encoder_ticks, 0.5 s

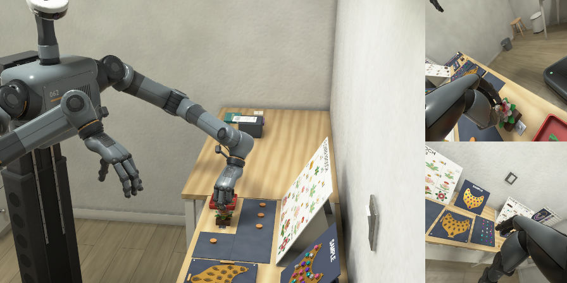R joints 31 67 -17 131 54 -90 52, 540 -238 357, 0 0 -100, 100 0 0, 96, tips 17 -13 122, 29 106 123, 6 107 125, -18 107 121. L joints 28 52 -34 87 92 -70 -66, 547 248 66, -1 1 -100, -10 100 1, 18, tips 17 -29 123, 25 -63 124, 6 -63 124, -13 -41 63. Torso joints 738. Base. Camera 1413 -1120 967, -51 77 -38, 84 55 -2
2396,2808,1852,3538,2662,1024,2641,96,17,-13,122,29,106,123,6,107,125,-18,107,121,2371,2640,1661,3038,3092,1251,1302,18,17,-29,123,25,-63,124,6,-63,124,-13,-41,63,738,0,0,2048

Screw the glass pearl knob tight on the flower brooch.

2395,2808,1852,3539,2661,1024,2641,96,17,-13,122,29,106,124,6,107,125,-18,107,121,2157,2638,1699,3280,2526,1472,2179,19,17,-30,123,25,-65,124,6,-64,124,-13,-40,66,738,0,0,2048
